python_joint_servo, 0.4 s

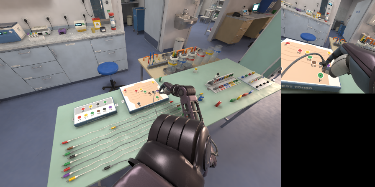R joints -28 19 69 117 53 -65 12, 242 -530 987, 45 8 -89, 59 -78 23, 0, tips 12 31 104, 13 49 105, 6 38 53, -8 36 47, -18 35 43. Torso joints 762. Base. Head -56 48. Camera 93 -69 1482, 37 -56 -74, -83 -55 0
arm.servo_j([-0.486, 0.325, 1.209, 2.040, 0.927, -1.129, 0.206])
arm.gripper.move(0.000)
arm.move_thumb(0.012, 0.031, 0.104)
arm.move_index(0.013, 0.049, 0.105)
arm.move_middle(0.006, 0.038, 0.053)
arm.move_ring(-0.008, 0.036, 0.047)
arm.move_little(-0.018, 0.035, 0.043)
torso.move(0.762)
base.move(0.000, 0.000, 0.000)
head.move(-0.986, 0.830)

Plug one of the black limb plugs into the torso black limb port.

arm.servo_j([-0.365, 0.312, 1.026, 2.071, 0.912, -1.166, 0.482])
arm.move_thumb(0.015, 0.052, 0.095)
arm.move_index(0.017, 0.029, 0.095)
arm.move_little(-0.018, 0.035, 0.044)
